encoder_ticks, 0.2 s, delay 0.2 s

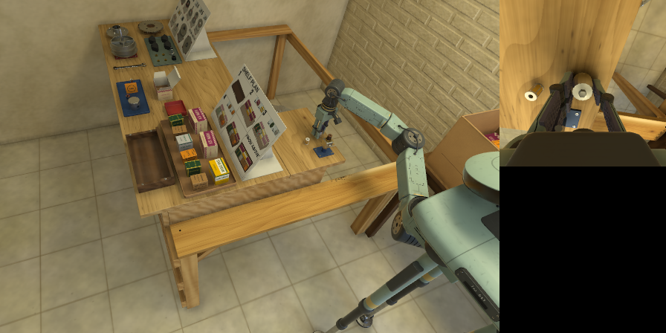R joints 39 101 -82 73 -82 101 -154, 827 -12 27, 0 -1 -100, 18 -98 0, 33. Torso joints 529. Base. Camera -7 819 1048, 56 -32 -77, -39 -92 10
2487,3195,1118,2883,1116,3200,294,33,529,0,0,2048

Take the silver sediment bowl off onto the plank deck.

2487,3196,1118,2883,1116,3200,294,46,529,0,0,2048
